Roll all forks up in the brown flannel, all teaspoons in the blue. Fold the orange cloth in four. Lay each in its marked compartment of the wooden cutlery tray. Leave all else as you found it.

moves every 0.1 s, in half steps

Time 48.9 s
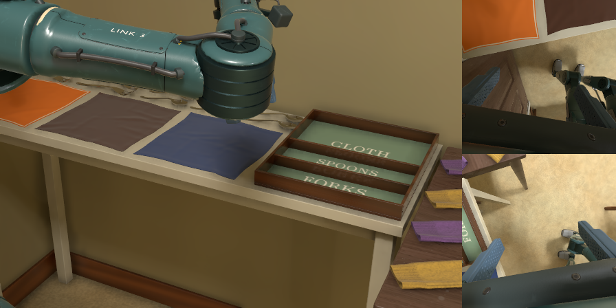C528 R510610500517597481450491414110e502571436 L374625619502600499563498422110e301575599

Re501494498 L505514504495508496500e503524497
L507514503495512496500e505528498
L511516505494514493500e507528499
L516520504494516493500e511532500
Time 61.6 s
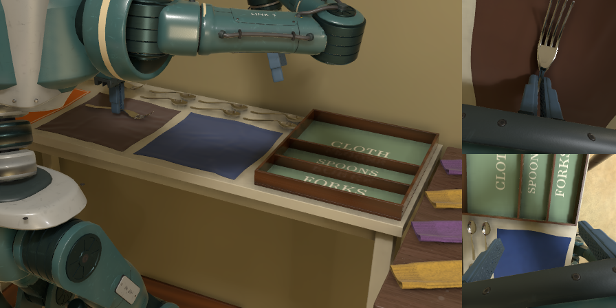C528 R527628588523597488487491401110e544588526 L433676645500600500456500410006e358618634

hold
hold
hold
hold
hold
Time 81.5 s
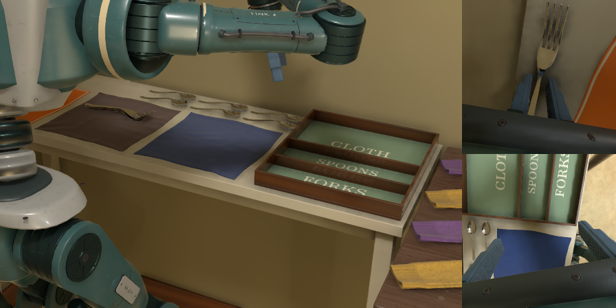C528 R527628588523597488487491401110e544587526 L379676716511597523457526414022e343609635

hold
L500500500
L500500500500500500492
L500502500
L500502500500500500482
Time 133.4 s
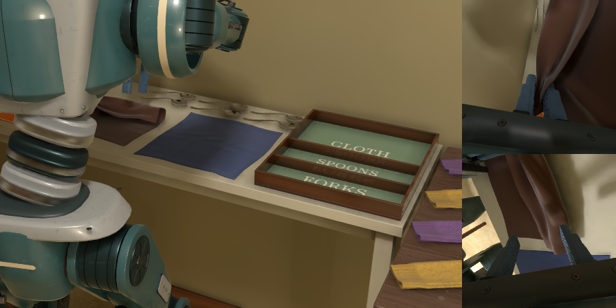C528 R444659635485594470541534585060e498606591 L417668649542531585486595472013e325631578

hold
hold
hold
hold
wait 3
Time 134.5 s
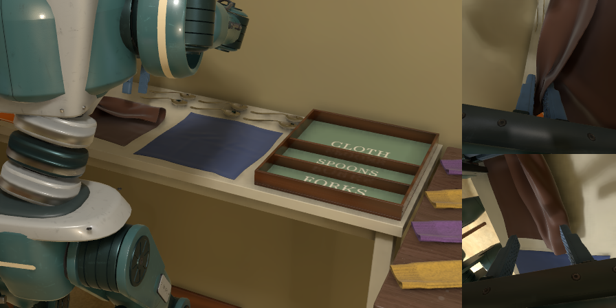C528 R444660635485594470541534585060e497606591 L417668649542531585486595472013e325631578

R504520510506500496500
R506526511509500495500
R506530511508500497500
R504532510507500499500
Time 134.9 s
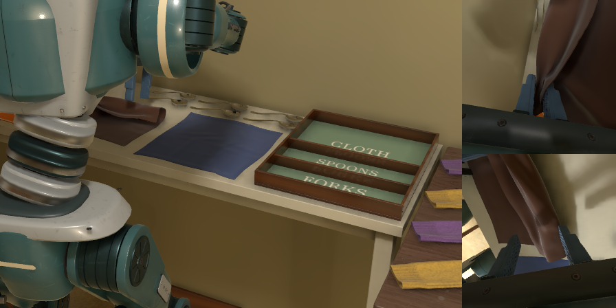C528 R445665637487596475542528586057e497607591 L417668649542531585486595472013e325631578

R504528506505500498500
R501524503
R498522499
R497522497500500500497
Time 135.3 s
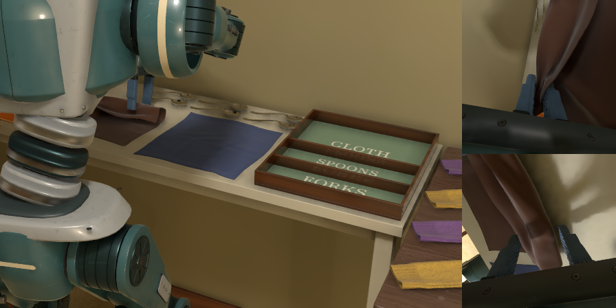C528 R445671638488597477542526587057e496610590 L417668649542531585486595472013e325631578

R496518494
R497516492500500500497
R498512495
R500508500500500500496
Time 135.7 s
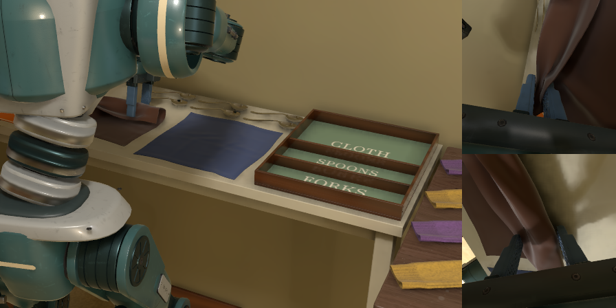C528 R445675637488597477542526587051e495611590 L417668649542531585486595472013e325631578

R499504502
R500504500500500500496
hold
hold
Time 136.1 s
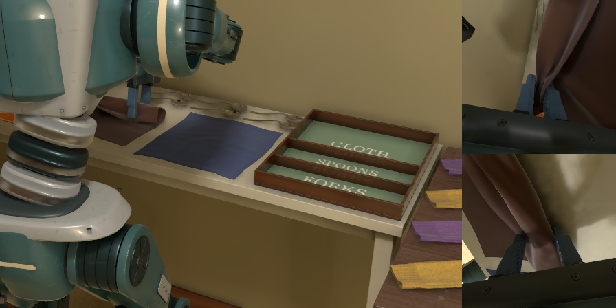C528 R445675637488597476542526587043e495612590 L417668649542531585486595472013e325631578

R502500501500500500496
hold
R500500500500500500497
hold
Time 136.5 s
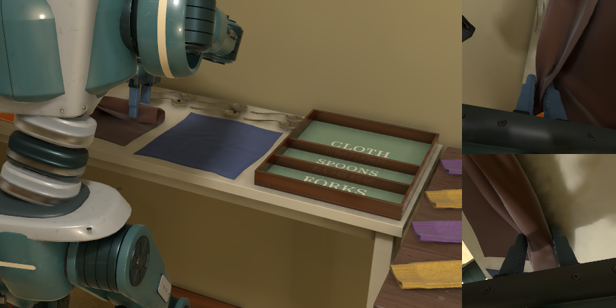C528 R445675637488597476542526587036e495612590 L417668649542531585486595472013e325631578

R500500500500500500497
hold
R500500500500500500496
hold
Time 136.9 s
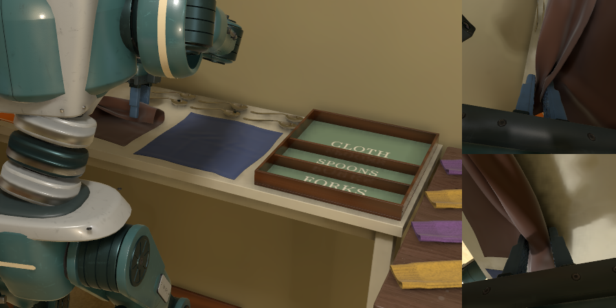C528 R445676637488597476542526587029e495612590 L417668649542531585486595472013e325631578

R500500500500500500496
hold
R500500500500500500496
hold
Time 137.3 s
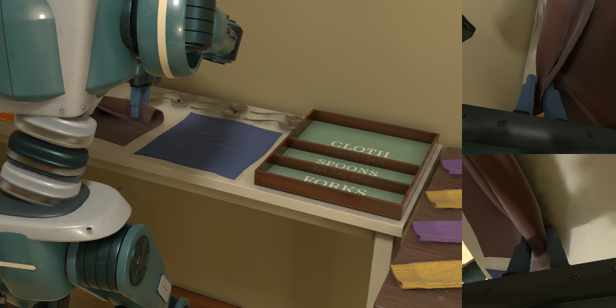C528 R445676637488596476542526587022e495612590 L417668649542531585486595472013e325631578

R500500500500500500496
hold
R500500500500500500496
hold
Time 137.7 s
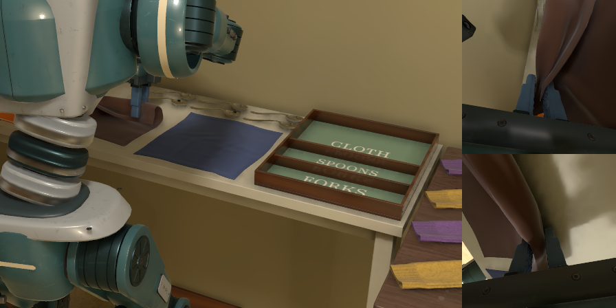C528 R445676637488597476543526587019e495612590 L417668649542531585486595472013e325631578

hold
hold
hold
hold
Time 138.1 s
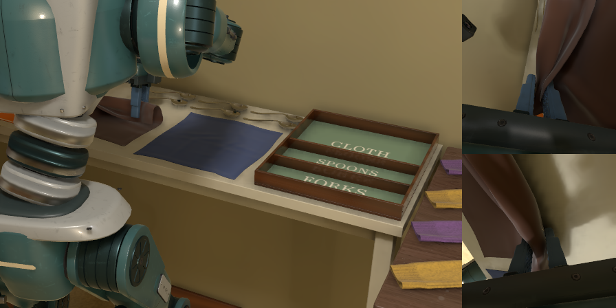C528 R445676637488596476543526586020e495612590 L417668649542531585486595472013e325631578

hold
hold
hold
hold
hold
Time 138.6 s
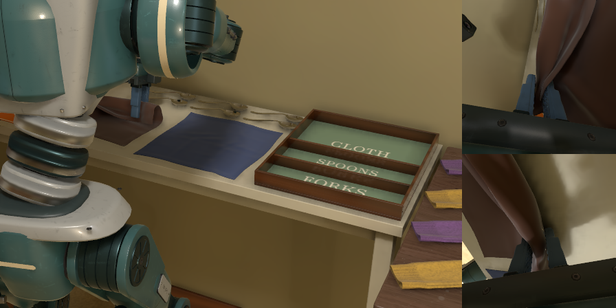C528 R445676637488596476543526586020e495612590 L417668649542531585486595472013e325631578

hold
hold
hold
hold
hold
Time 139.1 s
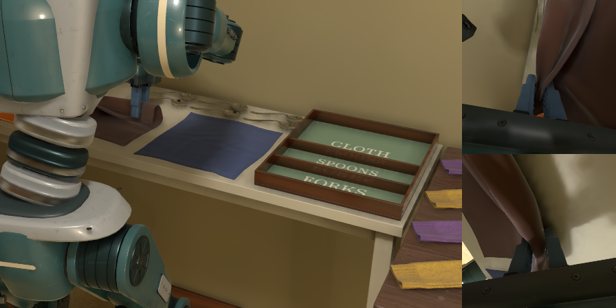C528 R445676637488596476543526586020e495612590 L417668649542531585486595472013e325631578

hold
hold
hold
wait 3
L502500501501500498510
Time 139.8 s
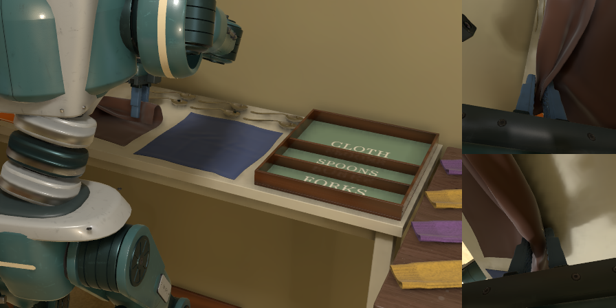C528 R445676637488596476543526586019e495612590 L417668649542531585486595472014e325631578

L502500501501500498503
L500500500500500500513
L498498499
hold
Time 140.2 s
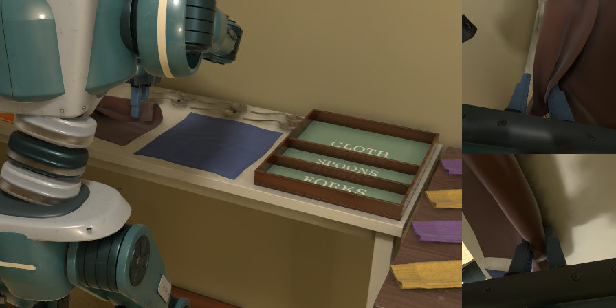C528 R445676637488596476543526587019e495612590 L417668649542531585487595472030e325632578

hold
L499500497
R500500500 L495498491
L492496484497500501500
